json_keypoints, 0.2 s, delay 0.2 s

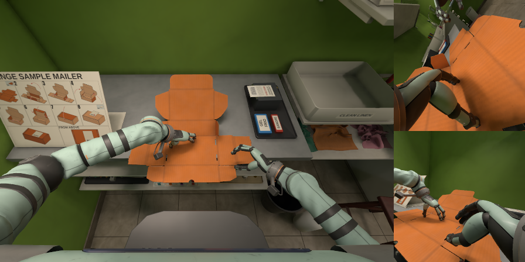R 338 -138 963, 16 77 -62, 90 14 41, 35, tips 13 15 105, 18 63 105, 3 63 106. L 445 60 893, 20 4 -98, -30 95 -2, 81, tips 13 9 102, 17 -85 105, 4 -90 105. Base. Head 0 54. Camera 65 -1 1526, 57 0 -82, 0 -100 0
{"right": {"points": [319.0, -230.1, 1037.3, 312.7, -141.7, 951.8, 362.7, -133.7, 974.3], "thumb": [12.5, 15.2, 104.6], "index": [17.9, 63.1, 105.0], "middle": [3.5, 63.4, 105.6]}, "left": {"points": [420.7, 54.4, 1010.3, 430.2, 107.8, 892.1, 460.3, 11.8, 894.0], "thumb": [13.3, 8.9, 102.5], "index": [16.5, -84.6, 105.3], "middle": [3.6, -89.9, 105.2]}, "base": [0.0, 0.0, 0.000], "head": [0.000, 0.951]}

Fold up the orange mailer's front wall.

{"right": {"points": [274.5, -194.9, 1041.2, 287.1, -120.2, 944.1, 330.0, -105.7, 976.8], "thumb": [12.3, 15.0, 104.2], "index": [17.9, 63.2, 105.0], "middle": [3.5, 63.3, 105.6]}, "left": {"points": [421.3, 53.8, 999.4, 431.5, 103.9, 882.2, 458.0, 19.5, 881.8], "thumb": [16.5, 6.7, 103.2], "index": [20.5, -73.6, 107.3], "middle": [3.8, -89.8, 104.7]}, "base": [-0.1, 0.2, 0.000]}
